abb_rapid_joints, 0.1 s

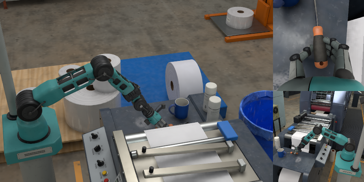R joints -1 64 85 8 -5 81, 703 -33 790, 58 -13 -80, 7 -97 21, 27, tips 0 -18 121, 19 18 122, 0 23 123, -19 21 123. Camera 62 -1576 2199, 25 78 -57, 95 -30 0
MoveAbsJ [-0.8,64.0,85.3,8.0,-5.4,80.7], vmax, fine, tool0;
g_MoveTo 26.5;
Set_thumb [0.0,-18.5,120.5];
Set_index [19.3,18.1,122.2];
Set_middle [0.0,22.8,123.3];
Set_ring [-19.3,20.7,122.5];

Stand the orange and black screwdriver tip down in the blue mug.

MoveAbsJ [-0.6,63.6,85.2,7.6,-4.6,80.6], vmax, fine, tool0;
g_MoveTo 11.6;
Set_thumb [0.0,2.6,111.3];
Set_index [19.3,7.4,118.4];
Set_middle [0.0,4.9,117.6];
Set_ring [-19.3,6.5,118.7];
